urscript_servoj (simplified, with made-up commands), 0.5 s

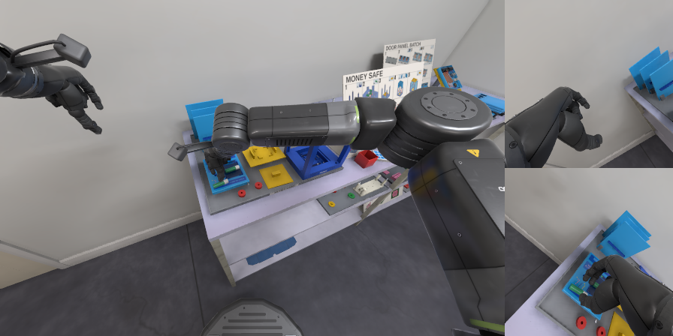R joints 110 10 -97 96 72 -65 63, 489 103 90, -8 -1 -100, 86 51 -7, 24, tips 15 27 124, 24 66 126, 6 67 125, -10 40 66, -21 39 60. L joints 101 67 -56 119 59 -100 59, 500 348 273, 25 8 -97, -91 -33 -26, 39, tips 15 -10 125, 15 -84 126, 6 -44 74, -10 -40 66, -22 -39 60. Torso joints 188. Base. Head 0 38. Camera 157 2 471, 68 0 -73, 0 -100 0
right: servoj([1.9235, 0.1779, -1.6949, 1.6838, 1.2614, -1.1287, 1.1036])
right: rq_move(191)
right: set_thumb([0.015, 0.027, 0.124])
right: set_index([0.024, 0.066, 0.126])
right: set_middle([0.006, 0.067, 0.125])
right: set_ring([-0.010, 0.040, 0.066])
right: set_little([-0.021, 0.039, 0.060])
left: servoj([1.7591, 1.1651, -0.9710, 2.0781, 1.0246, -1.7381, 1.0241])
left: rq_move(152)
left: set_thumb([0.015, -0.010, 0.125])
left: set_index([0.015, -0.084, 0.126])
left: set_middle([0.006, -0.044, 0.074])
left: set_ring([-0.010, -0.040, 0.066])
left: set_little([-0.022, -0.039, 0.060])
set_torso([0.188])
set_base([0.000, 0.000, 0.0000])
set_head([-0.0013, 0.6628])

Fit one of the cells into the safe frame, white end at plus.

right: servoj([1.8559, 0.1785, -1.7375, 1.6935, 1.1696, -1.0960, 1.1493])
right: rq_move(190)
left: rq_move(153)
left: set_index([0.015, -0.084, 0.125])
left: set_little([-0.021, -0.039, 0.060])
set_base([0.000, 0.000, 0.0001])
